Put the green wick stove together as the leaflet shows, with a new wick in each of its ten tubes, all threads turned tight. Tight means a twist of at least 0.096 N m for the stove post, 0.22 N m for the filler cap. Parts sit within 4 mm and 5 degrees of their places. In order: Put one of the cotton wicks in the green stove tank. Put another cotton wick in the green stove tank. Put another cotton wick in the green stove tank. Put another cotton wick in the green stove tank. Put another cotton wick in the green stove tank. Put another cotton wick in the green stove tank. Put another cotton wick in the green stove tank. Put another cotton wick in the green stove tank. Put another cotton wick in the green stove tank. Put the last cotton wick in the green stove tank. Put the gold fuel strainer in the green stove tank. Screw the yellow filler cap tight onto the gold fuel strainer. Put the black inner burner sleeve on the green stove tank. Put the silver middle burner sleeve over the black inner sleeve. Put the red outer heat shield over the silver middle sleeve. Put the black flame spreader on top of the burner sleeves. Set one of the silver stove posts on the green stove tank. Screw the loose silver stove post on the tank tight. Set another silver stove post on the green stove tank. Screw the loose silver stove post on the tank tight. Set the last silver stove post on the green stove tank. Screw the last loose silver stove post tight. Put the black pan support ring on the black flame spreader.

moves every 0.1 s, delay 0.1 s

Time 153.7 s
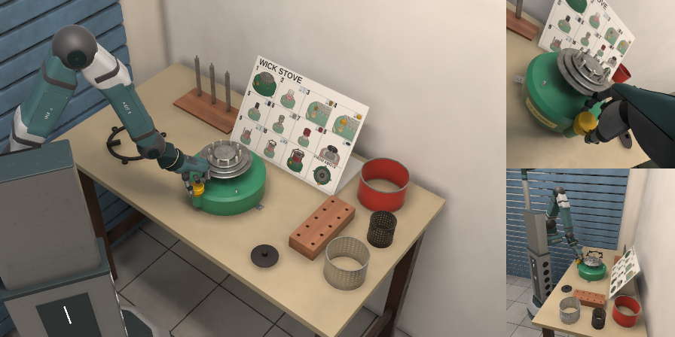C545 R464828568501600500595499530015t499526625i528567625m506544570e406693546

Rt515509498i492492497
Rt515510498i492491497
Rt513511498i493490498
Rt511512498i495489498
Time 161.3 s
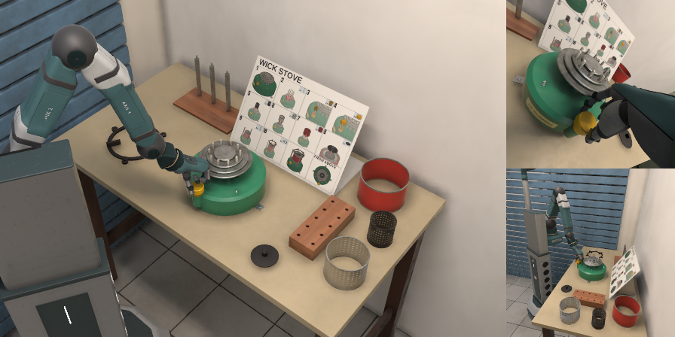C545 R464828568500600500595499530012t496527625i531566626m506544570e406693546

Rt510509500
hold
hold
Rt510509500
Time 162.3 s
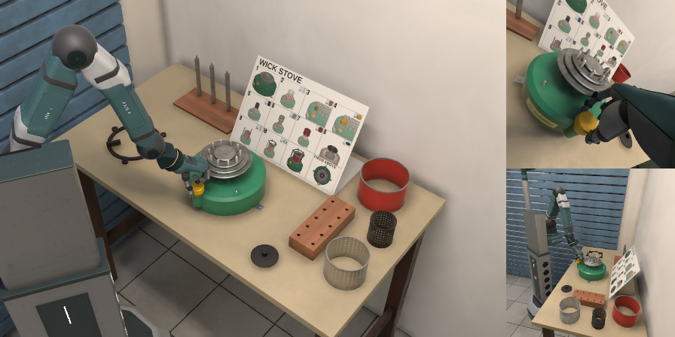C545 R464828568501600501595499530015t496526624i532567625m506544570e406694546

Rt508492500i494508500
Rt515492500i488509500
Rt516494500i485508500
Rt498501500i501500500
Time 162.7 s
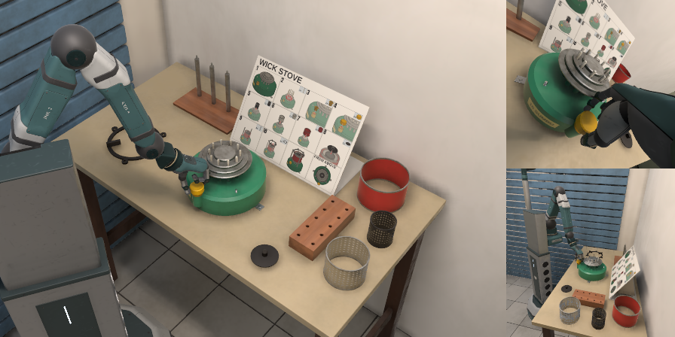C545 R464828568501600500595499530027t511518625i518576626m506544570e406693546

Rt503500500i497501500m500499503
Rt505499500i496501500m500499504
Ri493504500
Rt505506500i496499500
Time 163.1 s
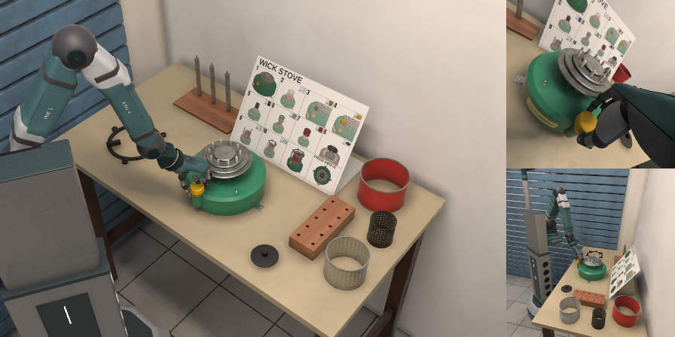C545 R464828568500600500595500530027t514517625i516577626m506543574e406693546

Ri499495500
hold
Rt500500499i500494500
Rt500505499i500496499
Rt501509498i501493498m500500498
Rt501514498i501490498m500500497
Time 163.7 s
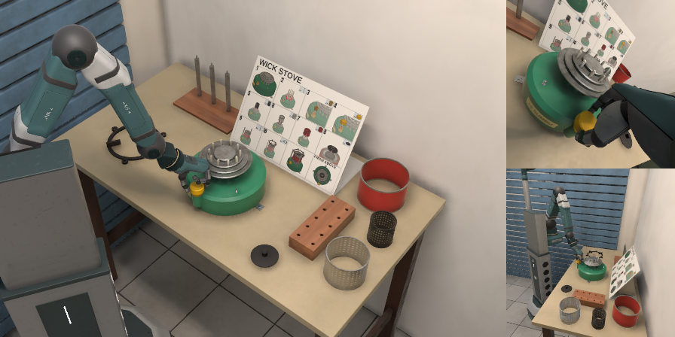C545 R464828568500600500595500530022t515521625i515572625m506543574e406694546

Rm500500497
Rm500500497
Ri501490498m500500497
Rm500500497
Rm500500497
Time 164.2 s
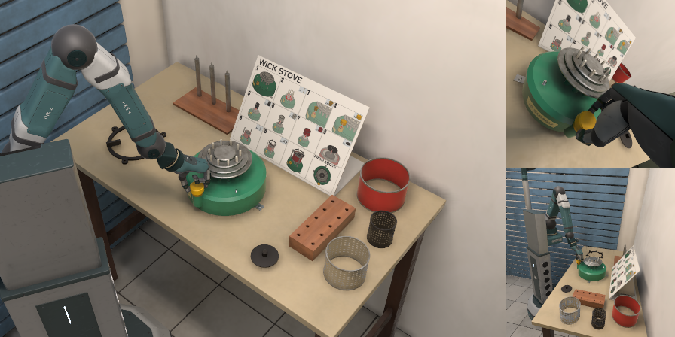C545 R464828568500600500595500530021t515522625i515572625m506544568e406693546

hold
Rm500500497
hold
Rm500500497
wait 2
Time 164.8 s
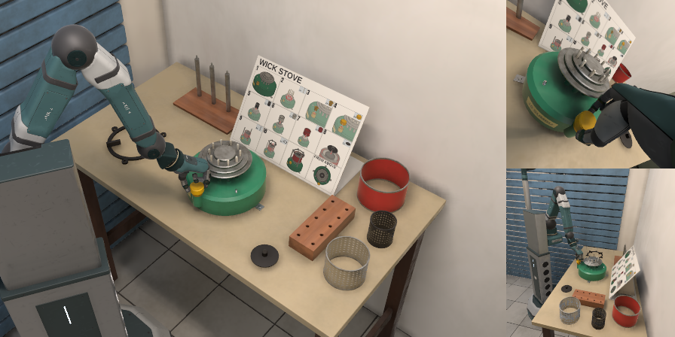C545 R464828568500600500595500530021t515522625i515572625m506544564e406694546

Rm500501499
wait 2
Rt501509499i501492499m500500501
Rt500498500i500502500m500499502
Rt499495500i501505500m500499503
Rt494497500i506504500m500500503
Rt486501500i513500500m500500503
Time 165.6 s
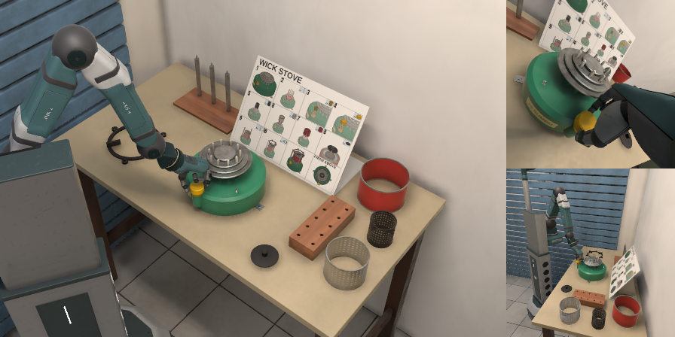C545 R464828568500600500595500530026t513518625i517576625m506544566e406693546

Rt482506500i517494500
Rt484508499i515492500m500500502
Rt494510499i508493499
Rt503512500i500491499
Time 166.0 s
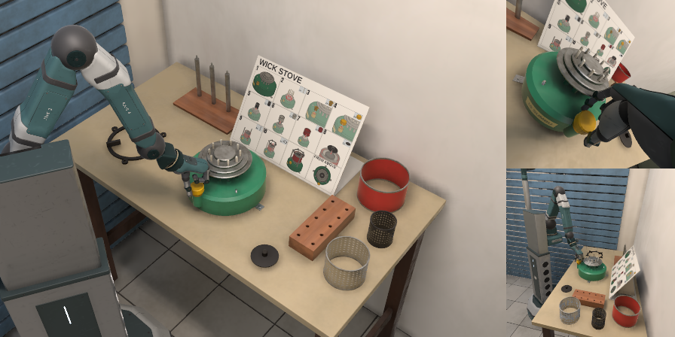C545 R464828568501600500595499530015t495525624i533567625m506544568e406693546

Rt509514500i495489498m500500501
Rt511509501
Ri494492498m500500501
Rt512507500i493492497
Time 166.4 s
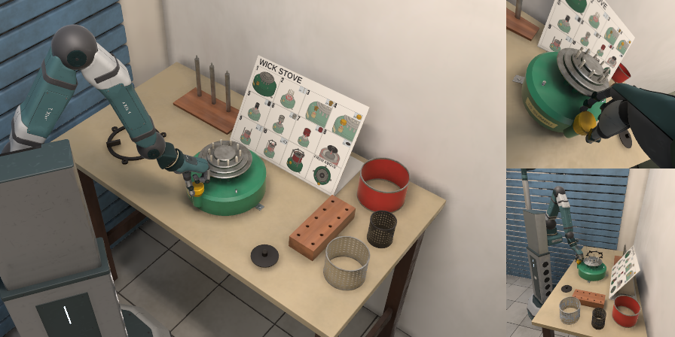C545 R464828568500600500595499530012t497528625i531565626m506544569e406693546

Rt514507499i492493497
Rt515508499i491493497
Rt516509498i491493497
Rt516510498i491491497m500500501
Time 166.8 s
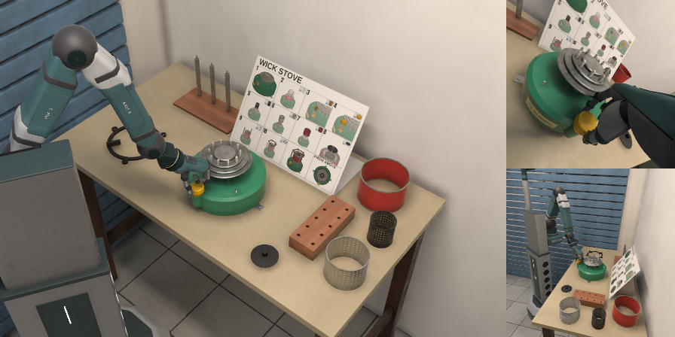C545 R464828568500600500595500530018t503523625i524570626m506544570e406693546

Rt515512497i492490497
Rt513513498i495489498
Rt508501500i497501500
Rt505498500i499503500
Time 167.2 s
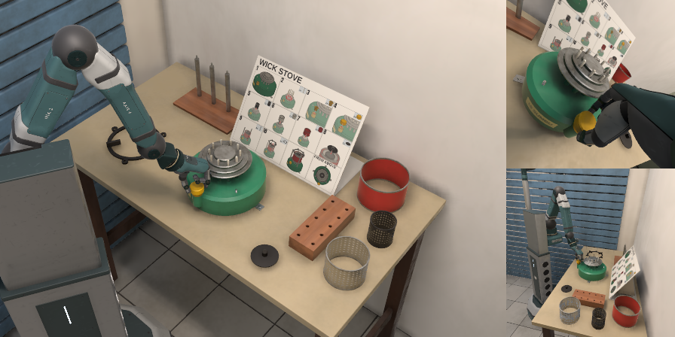C545 R464828568500600500595500530022t513520625i514572625m506544570e406694546

Rt504496500i499504500
Rt498498500i502503500
Rt489500500i510501500
Rt481505500i517496500
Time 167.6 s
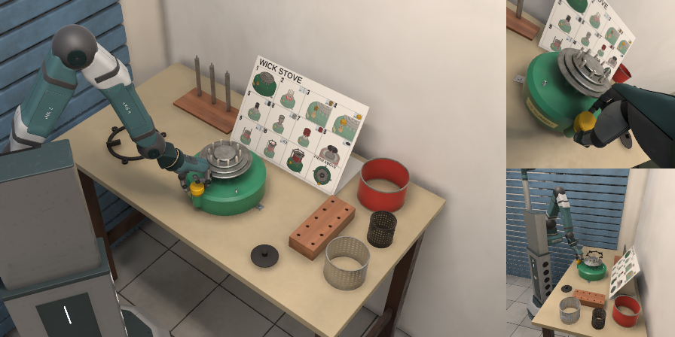C545 R464828568500600500595500530027t510518625i520576626m506544571e406693546

Rt481508499i519492500
Rt488510499i512492500
Rt499511500i504491499
Rt507513500i497489498
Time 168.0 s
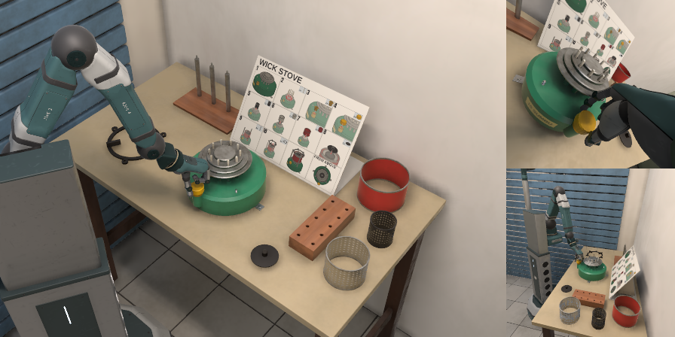C545 R464828568500600500595499530012t495527625i533565625m506544571e406693546

Rt509513500i494489497
Rt511509501i494492498
Rt511508500i493493498
Rt513507499i493493497
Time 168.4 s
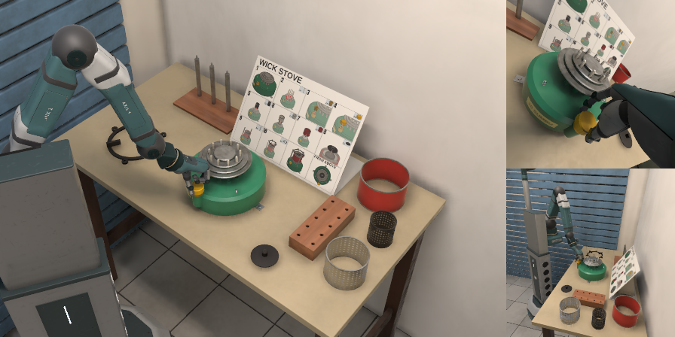C545 R464828568500600500595500530012t498527625i531565626m506544571e406693546

Rt514508498i492493497
Rt514508498i491493497
Rt515509498i491493497
Rt514511498i491491498
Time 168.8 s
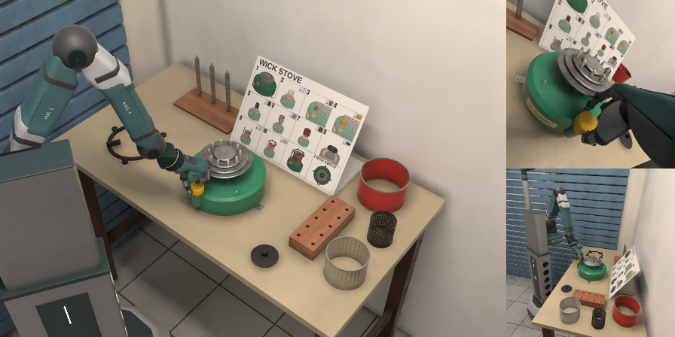C545 R464828568500600500595500530020t508522625i521570625m506544571e406694546

Rt513513498i493490498
hold
Rt505499500i498502500
Rt503496499i499505500
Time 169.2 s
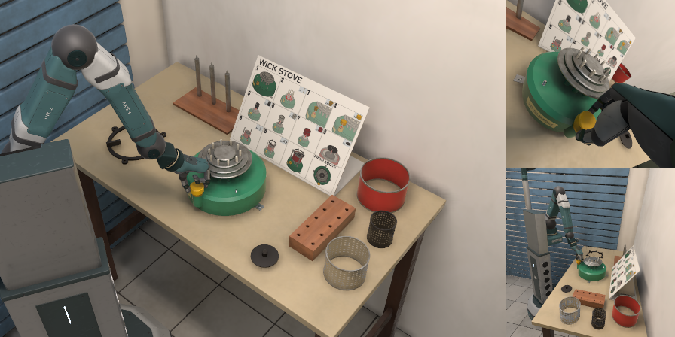C545 R464828568500600500595500530022t515521625i514572626m506544571e406694546

Rt500496499i500505500
Rt493498500i507503500
Rt484502500i515498500
Rt480507500i519493500
